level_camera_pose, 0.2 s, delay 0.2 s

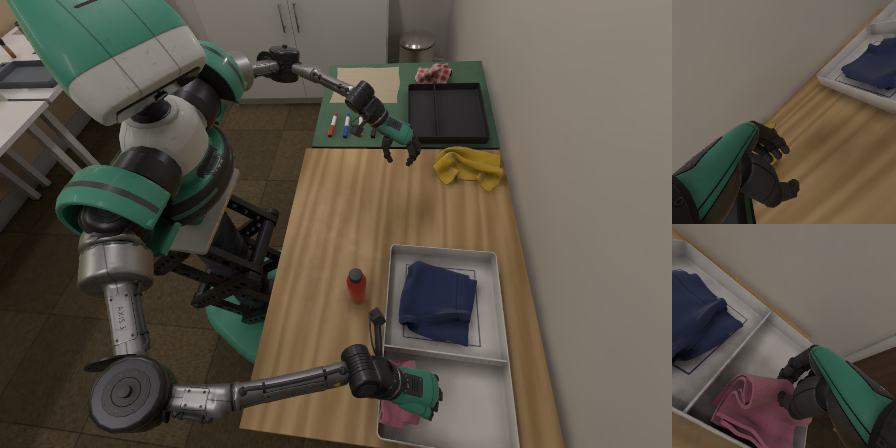R 84 781 113, 0 100 0, 99 0 -15, 5, tips 9 40 123, 22 58 125, 5 62 125, -13 56 122, -27 58 109. L 113 724 716, 7 100 -3, -95 7 32, 39, tips 15 -20 124, 21 -74 125, 4 -74 126, -13 -75 122, -28 -77 109. Base. Camera 876, -8 82 57, 99 10 0
R521695278500600500599500485005t500500500i500500500m500500500r500500500l500500500 L528681429507600497405507532039t500500500i500500500m500500500r500500500l500500500 B500500500

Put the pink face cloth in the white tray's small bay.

R529701277500600500599500485000t508514495i499493498m500495498 L528681429507600497406507532039
